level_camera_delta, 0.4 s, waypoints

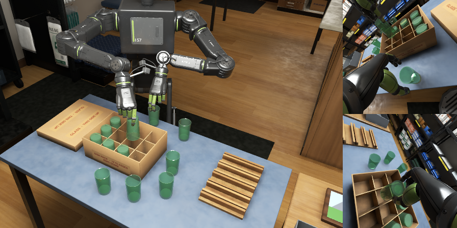R -138 770 996, 1 100 0, 28 -1 -96, 28, tips 15 16 124, 15 74 125, 7 45 63, -10 43 55, -22 42 51. L -51 854 1232, 2 100 1, 23 -1 97, 77, tips 15 -1 124, 24 -92 125, 6 -93 125, -10 -41 66, -22 -39 60. Base. Camera 981, 2 60 80, 100 -3 0

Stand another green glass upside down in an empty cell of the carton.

R495534499500500499485t502527494i503475493m500500500r500500500l500500500 L496534497500500500474t500486500i500513500m500513500r500500499l500500500 B500500500
